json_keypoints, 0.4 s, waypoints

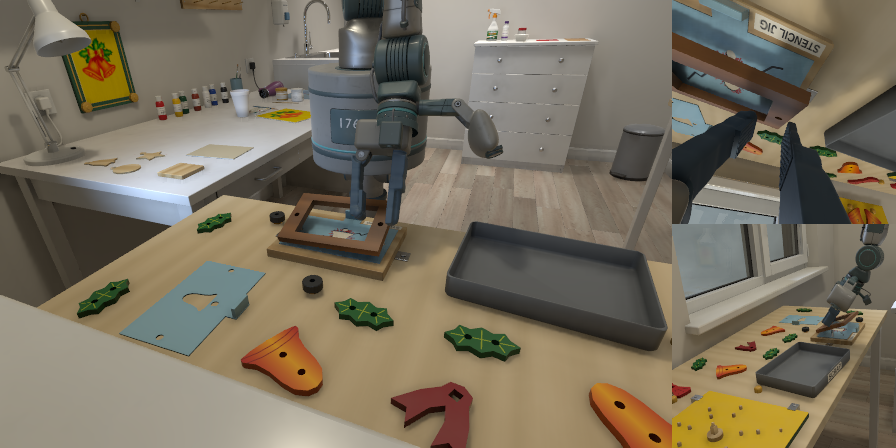R 603 140 76, 55 0 -83, 5 100 3, 35. Base. Camera 1124 206 340, -85 -24 -47, -25 97 -3
{"arm": {"points": [536.6, 139.6, 175.6, 601.9, 112.4, 74.8, 604.5, 167.3, 76.7]}, "base": [0.0, 0.0, 0.000]}

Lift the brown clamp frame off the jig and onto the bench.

{"arm": {"points": [533.9, 142.3, 172.8, 599.0, 114.2, 72.1, 600.3, 169.1, 72.7]}, "base": [-0.1, -0.2, -0.001]}
